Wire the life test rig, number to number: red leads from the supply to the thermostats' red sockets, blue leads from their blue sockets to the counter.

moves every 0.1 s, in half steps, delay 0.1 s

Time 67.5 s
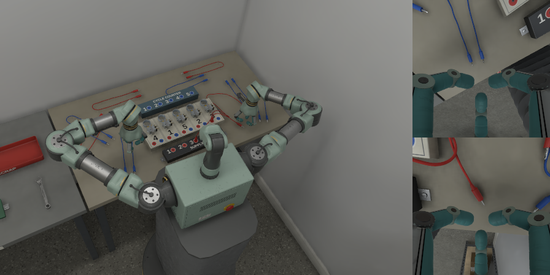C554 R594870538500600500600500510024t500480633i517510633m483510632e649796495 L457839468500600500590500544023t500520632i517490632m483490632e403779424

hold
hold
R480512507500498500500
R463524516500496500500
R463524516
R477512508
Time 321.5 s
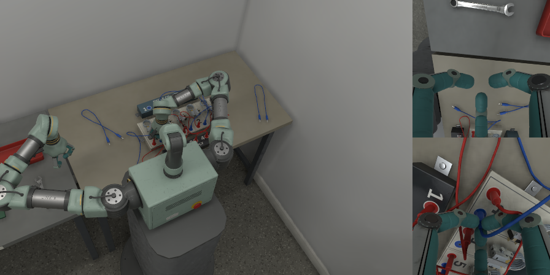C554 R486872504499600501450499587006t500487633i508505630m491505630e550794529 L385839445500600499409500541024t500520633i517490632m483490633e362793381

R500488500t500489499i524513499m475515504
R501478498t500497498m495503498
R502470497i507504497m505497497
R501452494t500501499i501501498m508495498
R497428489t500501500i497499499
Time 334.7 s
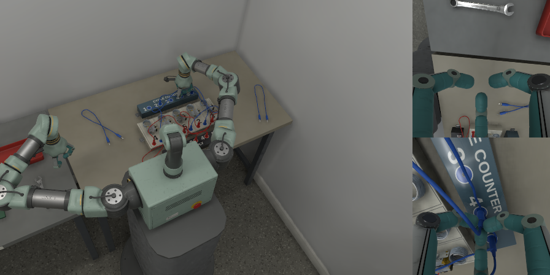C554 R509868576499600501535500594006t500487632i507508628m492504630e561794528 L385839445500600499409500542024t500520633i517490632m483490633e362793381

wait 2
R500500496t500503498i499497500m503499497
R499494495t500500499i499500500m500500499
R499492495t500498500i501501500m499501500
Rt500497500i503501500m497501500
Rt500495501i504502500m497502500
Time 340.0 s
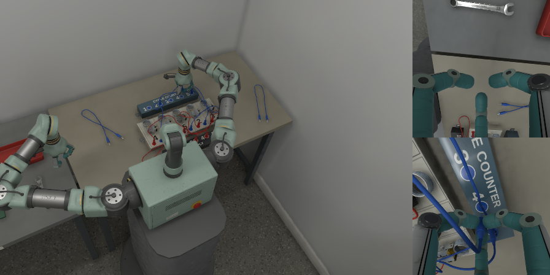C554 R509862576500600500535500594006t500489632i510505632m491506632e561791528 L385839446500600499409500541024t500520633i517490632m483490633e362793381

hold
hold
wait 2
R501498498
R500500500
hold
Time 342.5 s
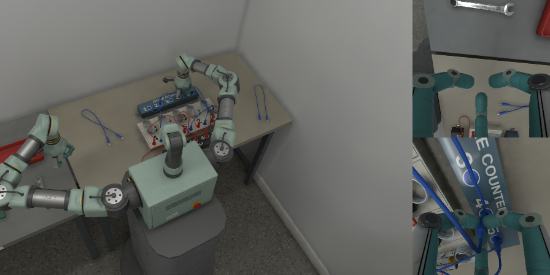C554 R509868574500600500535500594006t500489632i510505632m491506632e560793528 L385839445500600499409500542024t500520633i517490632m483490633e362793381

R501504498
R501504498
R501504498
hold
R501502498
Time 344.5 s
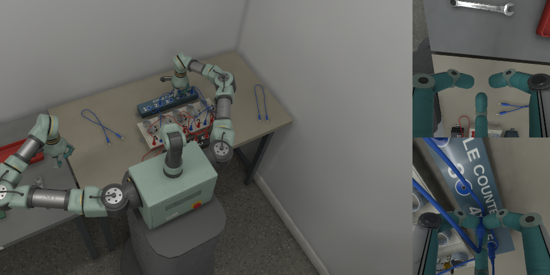C554 R505869576500600500535500594006t500489632i510505632m491506632e555795528 L385839445500600499409500541024t500520633i517490632m483490633e362793381

R482498511
R482498511
R482498511
R481498512
R482494511
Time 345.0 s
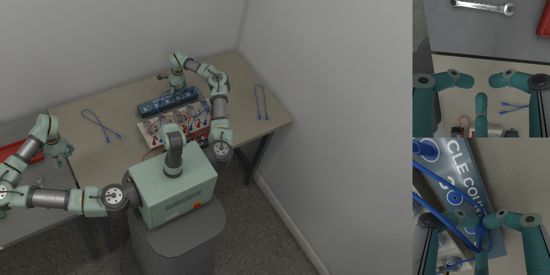C554 R500869579500600500535500594006t500489632i510505632m491506632e549796529 L385839445500600499409500542024t500520633i517490632m483490633e362793381

R489488507
R497478501
R515466495
R529458486
R544464479
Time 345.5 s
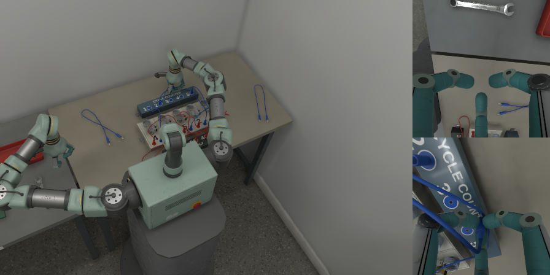C554 R498866581500600500535500594006t500489632i510505632m491506632e545795529 L385839445500600499409500542024t500520633i517490632m483490633e362793381

R551476476
R551490476
R544496479
R531498486
hold
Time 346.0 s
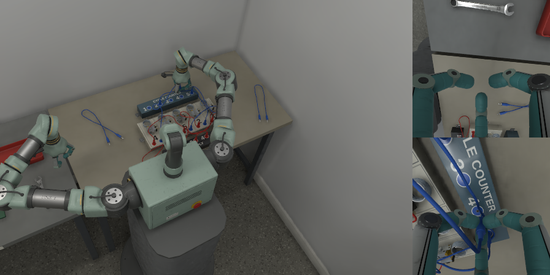C554 R507862577500600500535500594006t500489632i510505632m491506632e558791528 L385839445500600499409500541024t500520633i517490632m483490633e362793381

hold
hold
R502496497
hold
R505502491
R509512484
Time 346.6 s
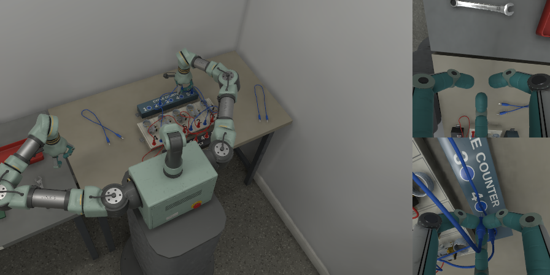C554 R509862576500600500535500594006t500489632i510505632m491506632e560790528 L385839445500600499409500542024t500520633i517490632m483490633e362793381

R510520483
R508524486
R505524491498500499500
R502522497
R501518498
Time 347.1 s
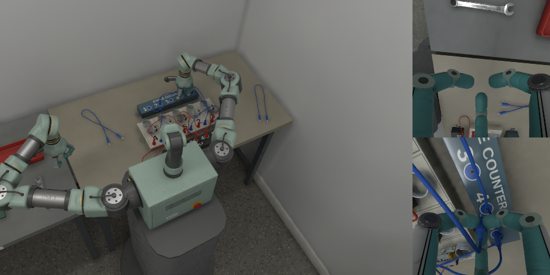C554 R511867574500600500535500594006t500489632i510505632m491506632e562792527 L385839445500600499409500542024t500520633i517490632m483490633e362793381

R501512498
R501506498
R498500503
R496498507
R495498509
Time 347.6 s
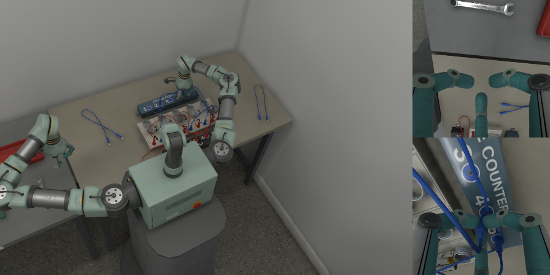C554 R510869574500600499535500594006t500489632i510505632m491506632e561794528 L385839445500600499409500542024t500520633i517490632m483490633e362793381

R496498507
hold
hold
R501500498
R501502498
R501506498
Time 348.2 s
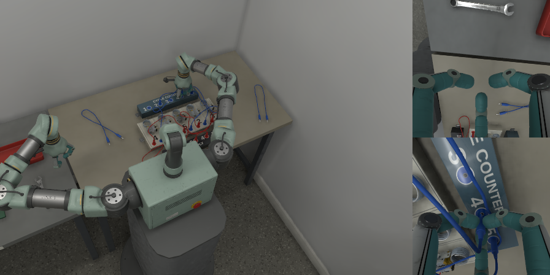C554 R509869576500600499535500594006t500489632i510505632m491506632e559794528 L385839446500600499409500541024t500520633i517490632m483490633e362793381

R501508498
R502512497t500516488i480488481m521487480
Rt500518486i478487478m523486477
R502506497t500520484i476486475m525485474
hold
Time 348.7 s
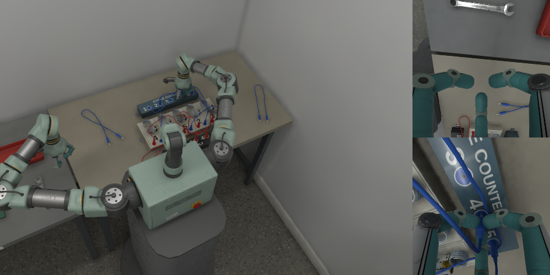C554 R509871576500600500535500594006t500489632i510506632m491506632e559795528 L385839446500600499409500541024t500520633i517490632m483490633e362793381

hold
hold
R502504497
R502508497
R504510498
R504512498
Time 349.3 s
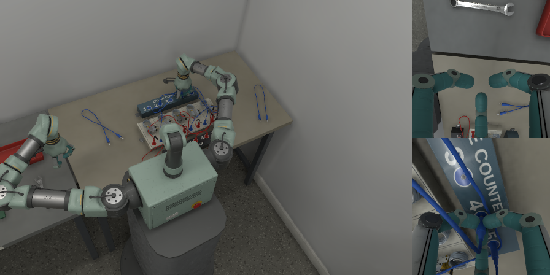C554 R509872576500600500535500594006t500489632i510506632m491506632e559796528 L385839445500600499409500541024t500520633i517490632m483490633e362793381

R504514498
R502516497500500500500
hold
hold
R504508498
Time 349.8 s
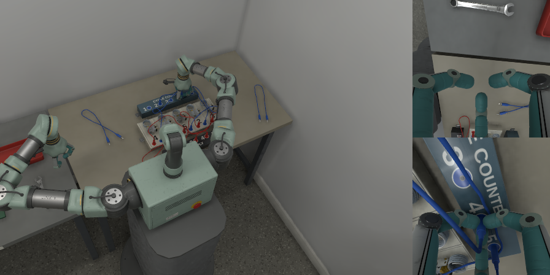C554 R509873576500600500535500594006t500489632i510506632m491507632e559797528 L385839445500600499409500541024t500520633i517490632m483490633e362793381

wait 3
R504502498t500518485i477486476m524485475
R504498498t500511491i484491486m516490485
Rt500500498i497498496m502497496
R504492498t500495500i504502500m495502500
R503470495t500494501i505503501m494502501
R503444495t500500501i499500500m501499500
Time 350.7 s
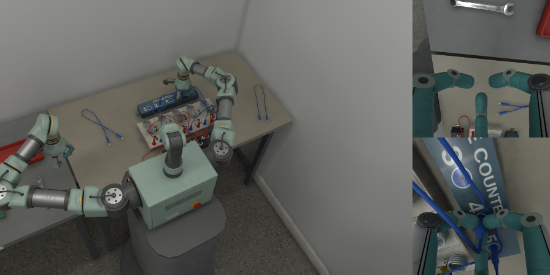C554 R509873576500600500535500594009t500487631i511506631m490506631e559797528 L385839446500600499409500542024t500520633i517490632m483490633e362793381

R502446497t500508496i490495494m510494494
Rt500515492i482490487m518490487
Rt500502501i499500501m500500501
Rt500501500i496498498m503499499
R501502498t500501500
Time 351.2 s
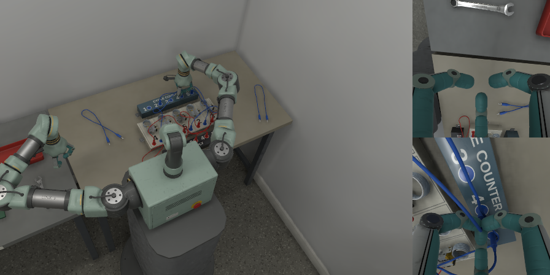C554 R509866576500600500535500594000t500492630i507504630m494503629e560793528 L385839445500600499409500541024t500520633i517490632m483490633e362793381

R502508497t500500501i499499500m501500501
R502516497t500499501m500500501
R502520497t500498502i501501502m498501502
R504526498
R503526499i501500501
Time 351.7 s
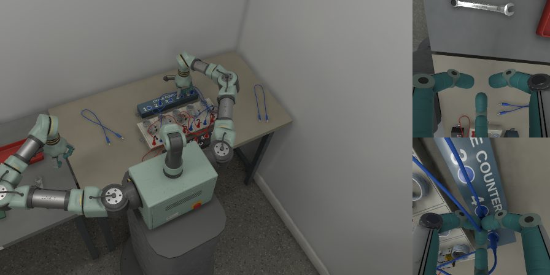C554 R509867576500600500535500594002t500490631i508505631m493504631e560793528 L385839445500600500409500541024t500520633i517490632m483490633e362793381

R504520498
Rt500501501i498499500m502499500
Rt500503499i496497498m504498498
Rt500505498i493495496m507496496
R504518498
Rt500505498i492495496m508495496
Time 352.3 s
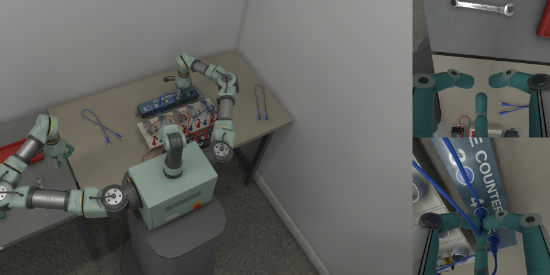C554 R509868576500600500535500594003t500490630i508506630m492505630e559794528 L385839445500600500409500541024t500520633i517490632m483490633e362793381

R504512498t500503499i494496497m506497497
R502502497t500493501i504501500m496502500
R502494497t500483503i514507502m485508502
R502490497500500500500t500479504i518510502m481511502
R502480497t500484503i517510503m483510503
R503468495i509505501m491505501
R498452492t500498500m497502500
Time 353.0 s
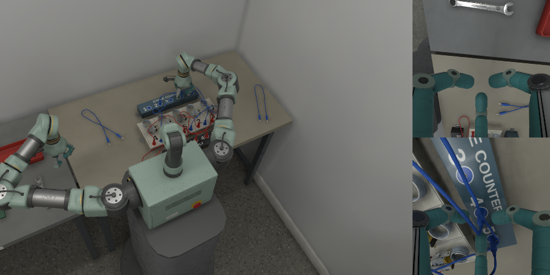C554 R509868576500600500535500594039t500471634i523513632m476513632e560793528 L385839446500600499409500542024t500520633i517490632m483490633e362793381

R490432485t500500499
R466416467500502500500
R434410437500504500500
R405420409500514500500t500506499i493496500m507496500
R386438389500532500500t500510500i490495500m509495500
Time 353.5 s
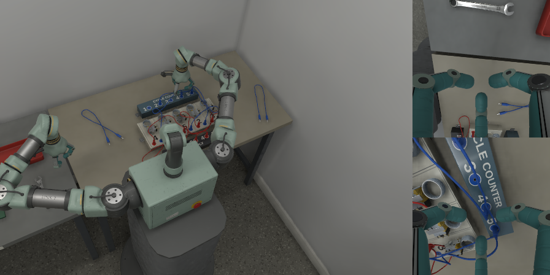C554 R504854571500600500536500593045t500469633i527515633m474515632e560785527 L385839446500600499409500541024t500520633i517490632m483490633e362793381

R377460380500550500500t500506500i494497500m506497500
R374480378498566499500t500504500i495497500m504498500
R375496380498576499500t500502500m502499500
R378506382499584502500
R380516383499588502500t500501499i496498498m503498498
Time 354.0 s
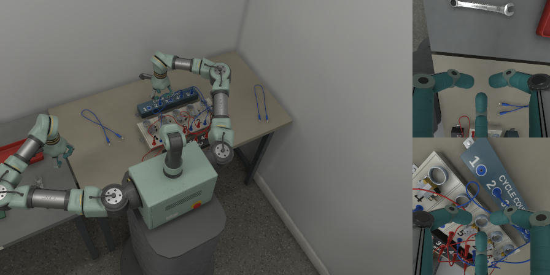C554 R479846548501600500566499575027t500478633i518511633m481511632e546780527 L385839445500600499409500541024t500520633i517490632m483490633e362793381

R383524383499590502500t500506496i489494493m511494494
R381536382500590500500t500502499i497498498m503498499
R381548382500590500500t500500501i503502502m498501502
R386564389500578500500
R398578400499562502500
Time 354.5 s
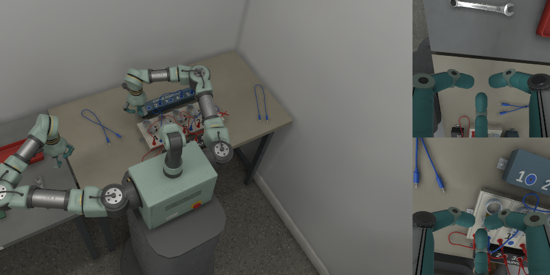C554 R454852523501600500598499522016t500481631i513507630m487508630e524786525 L385839445500600499409500542024t500520633i517490632m483490633e362793381

R423584422499540502500i502501501
R452580447501522503500
R475560472e467556486 Le500500504
R491534488
hold
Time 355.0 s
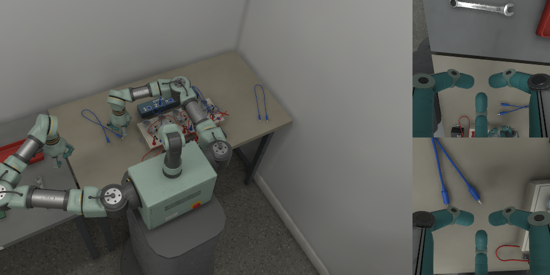C554 R438869508501600500600499492024t500480633i517510633m483510633e507799519 L385839445500600499409500542024t500520633i517490632m483490633e362793381

hold
hold
hold
R494512506500496500500
R483530513500492500500
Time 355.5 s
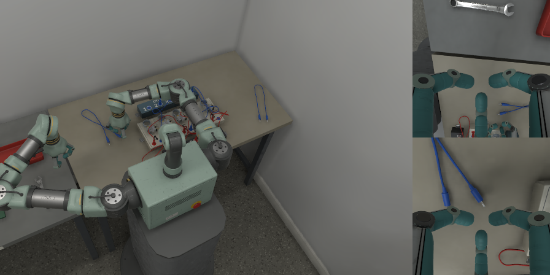C554 R437871507500600500600500492024t500480633i517510633m483510633e506801519 L385839445500600499409500542024t500520633i517490632m483490633e362793381

R473550519499492502500
R469562519
R478560515
R486550508502498501500
R495536504
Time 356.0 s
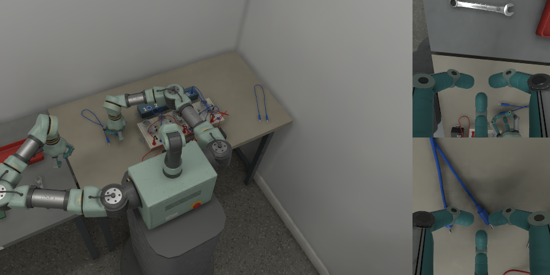C554 R432882511500600499600500496024t500480633i517510633m483510633e501808516 L385839445500600499409500541024t500520633i517490632m483490633e362793381

R500524500t500504500i496498500m503498500
R503512499t500505500i496497500m504497500
Rt500505500i496497500
Rt500504500i496498500m504498500
Rt500504500i500501500m500501500
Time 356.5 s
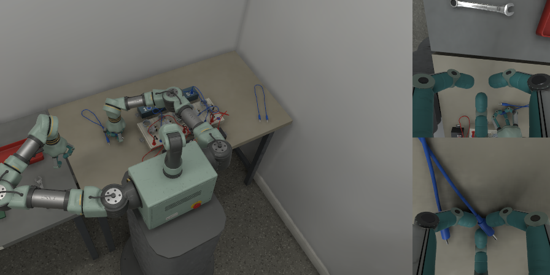C554 R431885511500600500600500497015t500485632i514508633m486507632e500811515 L385839445500600500409500542024t500520633i517490632m483490633e362793381

Rt500500499i498499499m502500499
Rt500501498i495497497m505498497
Rt500503497i492495495m508495495
Ri492495495
Rt500504498
Rt500504498i492496496m507498497
